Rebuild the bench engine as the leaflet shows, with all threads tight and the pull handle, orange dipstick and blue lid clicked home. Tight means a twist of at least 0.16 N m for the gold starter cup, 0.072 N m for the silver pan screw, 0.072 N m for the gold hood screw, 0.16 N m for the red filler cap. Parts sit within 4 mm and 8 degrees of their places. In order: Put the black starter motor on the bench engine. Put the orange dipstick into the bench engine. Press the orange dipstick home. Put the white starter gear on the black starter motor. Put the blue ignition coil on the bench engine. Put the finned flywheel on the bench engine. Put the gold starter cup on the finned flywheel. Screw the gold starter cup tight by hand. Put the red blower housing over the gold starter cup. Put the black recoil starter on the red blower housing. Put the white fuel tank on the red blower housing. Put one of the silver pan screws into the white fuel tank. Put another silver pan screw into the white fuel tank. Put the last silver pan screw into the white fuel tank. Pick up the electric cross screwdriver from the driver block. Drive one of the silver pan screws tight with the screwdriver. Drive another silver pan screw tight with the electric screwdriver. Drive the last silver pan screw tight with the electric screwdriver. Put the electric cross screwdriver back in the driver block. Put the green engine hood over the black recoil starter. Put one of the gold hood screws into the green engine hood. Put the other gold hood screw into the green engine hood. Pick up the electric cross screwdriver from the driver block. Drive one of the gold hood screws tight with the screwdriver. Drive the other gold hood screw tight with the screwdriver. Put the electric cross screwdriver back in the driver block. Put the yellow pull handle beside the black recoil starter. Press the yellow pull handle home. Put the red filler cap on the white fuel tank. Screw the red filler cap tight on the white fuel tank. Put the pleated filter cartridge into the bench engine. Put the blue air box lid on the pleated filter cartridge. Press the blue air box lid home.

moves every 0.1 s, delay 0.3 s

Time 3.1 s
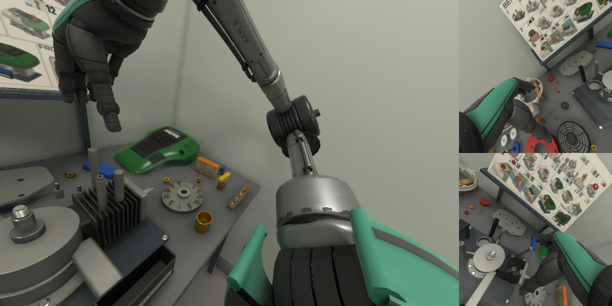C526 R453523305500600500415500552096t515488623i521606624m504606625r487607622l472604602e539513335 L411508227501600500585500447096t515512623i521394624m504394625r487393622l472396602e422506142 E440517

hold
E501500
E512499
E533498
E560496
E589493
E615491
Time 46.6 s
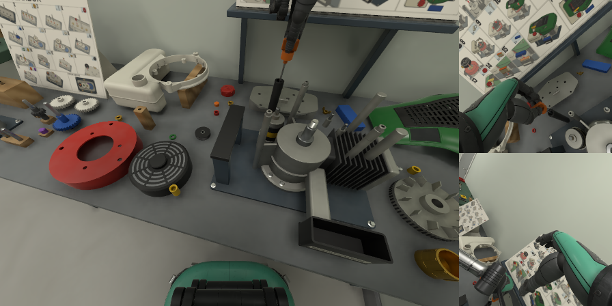C555 R528448311479587545464450579096t515488623i521606624m504606625r487607622l472604602e598485256 L529528335502600504467504406002t516461624i523444625m507445625r490457556l478458551e440485277 E500535

L500505500
L500506499t501463479i496520490m497519489
L499506499
L500505500i495519491
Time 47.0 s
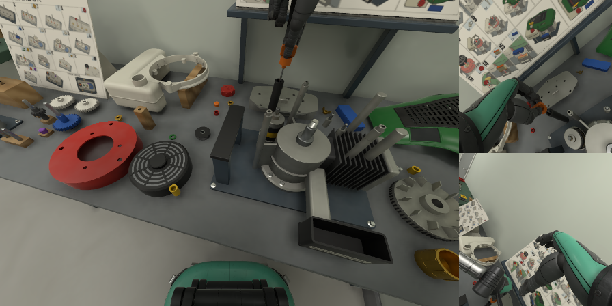C555 R528447311479587545464450579096t515488623i521606624m504606625r487607622l472604602e598485256 L529531335502600504468504406002t516461624i523444625m507445625r490457556l478458551e440484277 E500535

L500505500t503462479i494513494m497521488
R500500499 L500505500t505462479i493509496m497522487
L500505500
L500505499t507463479i495513494
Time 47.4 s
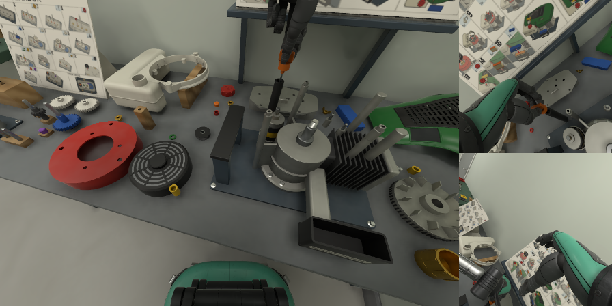C555 R528448311479587545464450579096t515488623i521606624m504606625r487607622l472604602e598485256 L529534335502600504468504405001t513461624i528448624m507443626r490457556l478458551e440485277 E500535

L500505499i496517492
L500506499
L500506500
L500506500t508463480
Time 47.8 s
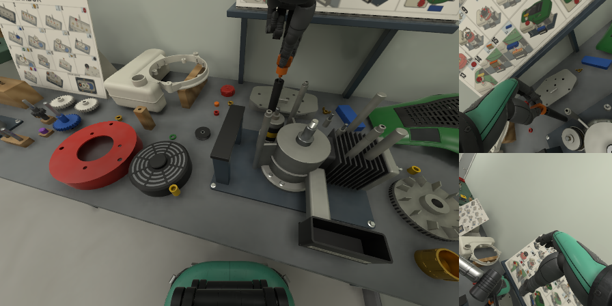C555 R528448311479587545464450579096t515488623i521606624m504606625r487607622l472604602e598485256 L529536335502600504468504406001t512460624i523445625m507443626r490457556l478458551e439486278 E500535

L500505500
L500505499
L499506499
L499504499
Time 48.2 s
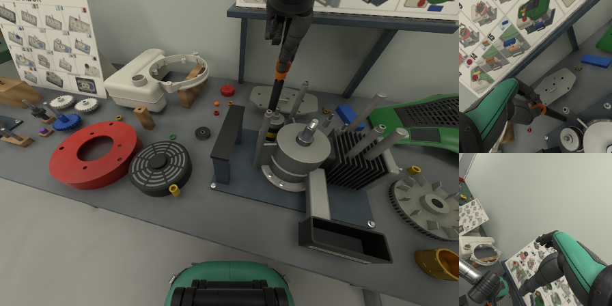C555 R528448311479587545464450579096t515488623i521606624m504606625r487607622l472604602e598485256 L529538335502600504468504405001t512461624i523446625m507443626r490457556l478458551e439487278 E500535

hold
hold
L500500500500500500500t508463479i497518491
hold
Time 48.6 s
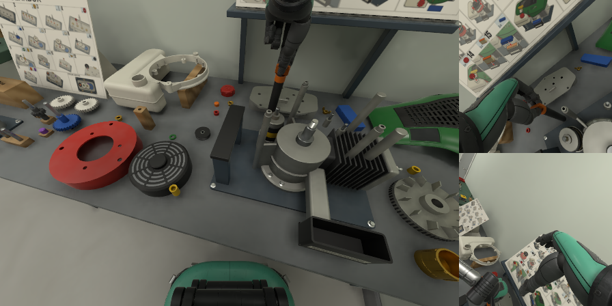C555 R528448311479587545464450579096t515488623i521606624m504606625r487607622l472604602e598485256 L529540335502600504468505406001t513461624i523445625m506443626r490457556l478458551e439487279 E500535

Lt509463479i498519490
Li501523488m499519488
hold
L500500499t504462479i497520490m499518489
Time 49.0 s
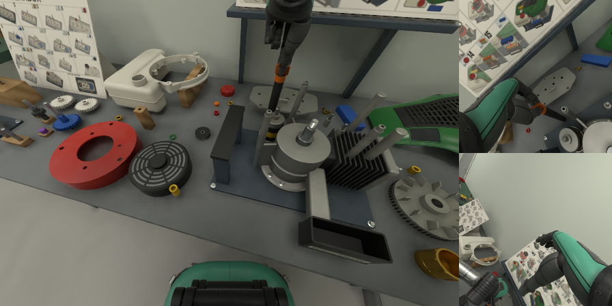C555 R528448311479587545464450579096t515488623i521606624m504606625r487607622l472604602e598485256 L529540335502600504468505405001t514461624i517444625m506445625r490457556l478458551e439487279 E500535

Lt504464480i496518492m500517490
Lt501481493i497508497m500509496
L500500499500501500500t501500500i499500500m500501500
Lt501501500i502500500m501499500
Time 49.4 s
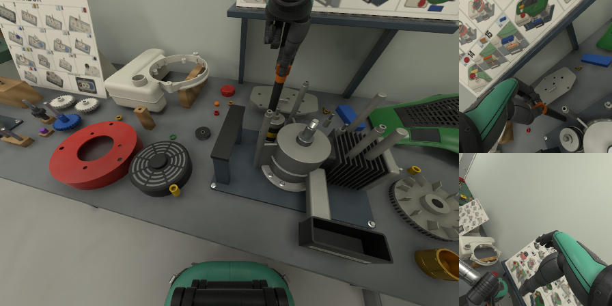C555 R528448311479587545464450579096t515488623i521606624m504606625r487607622l472604602e598485256 L529540335502600504468505405001t516461624i525445625m505445625r490457556l478458551e439487279 E500535

Lt500502500i501499500m500499500
Lt500502499i500499499m500498499
Lt500503499i500498499m500497499
L500495499t500508500i501492500m500492500r500501504l500500502
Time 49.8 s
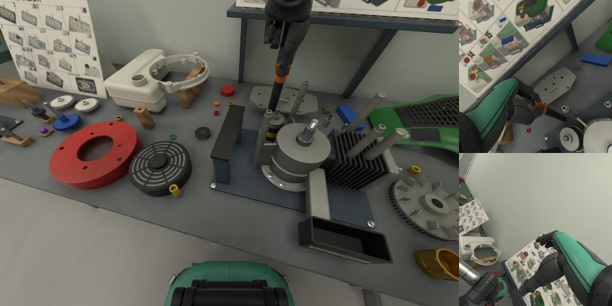C555 R528448311479587545464450579096t515488623i521606624m504606625r487607622l472604602e598485256 L528540335502600504467505406005t516463625i523443626m505444626r490457556l478458551e439487279 E500535

L500489500t499506500m501492500l501502505
L500485500499500501500t499504501i500496501m501495501r501503504l500502503
L501487499498500501500m501499500r500501505l501502505
L501491499498500501500r500501505
